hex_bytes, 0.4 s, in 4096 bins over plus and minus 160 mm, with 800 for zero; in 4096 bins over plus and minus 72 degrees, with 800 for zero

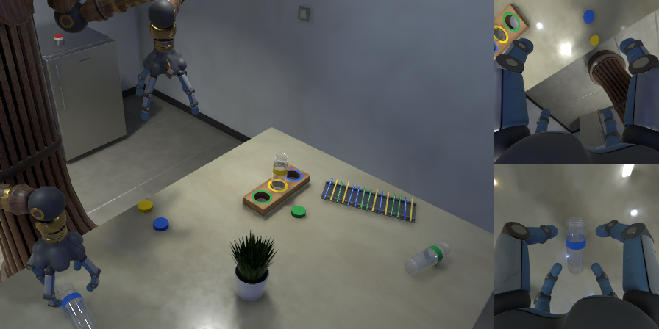R -429 1020 833, 0 100 0, 99 0 -12, 103, tips 0 -61 179, 62 0 179, 0 62 179, -61 0 179. L -221 724 1346, 0 100 0, -47 0 -88, 195, tips 0 110 179, 110 0 179, 0 -110 179, -110 0 179. Base. Camera 1123, 3 58 81, 100 -6 0

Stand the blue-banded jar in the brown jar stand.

7F37F19C580F7FD800783800800800800800800800800800800800800800800800800800800000800800800800800800800800800800800800800800800
